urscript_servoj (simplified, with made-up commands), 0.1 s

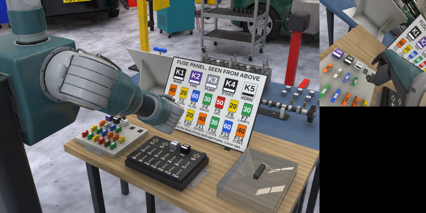R joints 52 3 -79 86 15 -86 77, 519 163 943, 0 0 -100, 100 0 0, 23, tips 15 20 124, 15 74 125, 6 43 74, -10 41 66, -22 39 60. Torso joints 834. Base. Camera -364 -674 1610, 70 53 -47, 59 -81 -4
servoj([0.9005, 0.0466, -1.3733, 1.5003, 0.2624, -1.5046, 1.3514])
rq_move(193)
set_thumb([0.015, 0.020, 0.124])
set_index([0.015, 0.074, 0.125])
set_middle([0.006, 0.043, 0.074])
set_ring([-0.010, 0.041, 0.066])
set_little([-0.022, 0.039, 0.060])
set_torso([0.834])
set_base([0.000, 0.000, 0.0000])

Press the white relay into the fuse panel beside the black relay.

servoj([0.9140, -0.0487, -1.4278, 1.3470, 0.2589, -1.4315, 1.3915])
set_index([0.015, 0.073, 0.125])
set_base([0.000, 0.000, 0.0001])
